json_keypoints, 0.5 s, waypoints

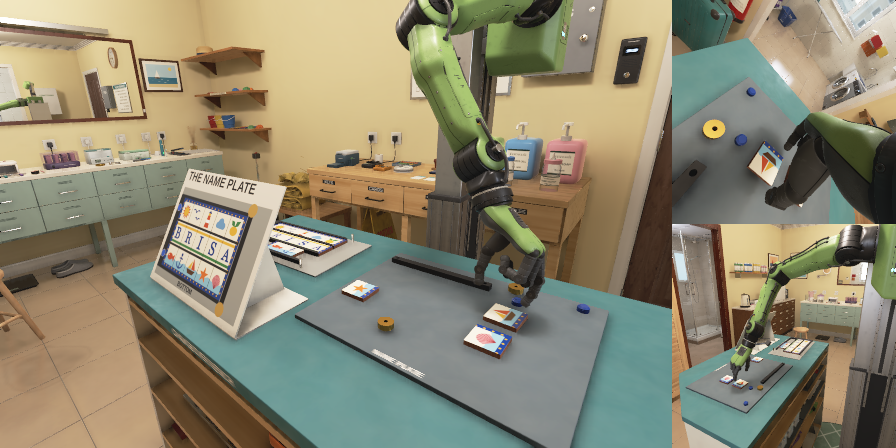R 205 -584 66, -15 -25 -96, 99 -5 -14, 43, tips 15 7 124, 15 86 126, 7 44 74, -10 41 66. Base. Camera 349 -1163 367, -63 71 -32, 75 66 -3
{"arm": {"points": [223.1, -553.9, 180.2, 174.0, -582.7, 70.0, 235.8, -586.1, 61.1], "thumb": [15.3, 7.4, 124.5], "index": [14.7, 86.1, 125.5], "middle": [6.5, 43.7, 74.0], "ring": [-10.0, 40.6, 66.0]}, "base": [0.0, 0.0, 0.000]}

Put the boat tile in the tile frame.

{"arm": {"points": [217.6, -551.6, 138.3, 183.9, -581.8, 22.8, 246.0, -585.7, 22.5], "thumb": [15.4, 8.2, 124.4], "index": [15.3, 85.7, 125.5], "middle": [6.5, 43.7, 73.6], "ring": [-10.0, 40.1, 65.5]}, "base": [-0.1, 0.0, 0.000]}
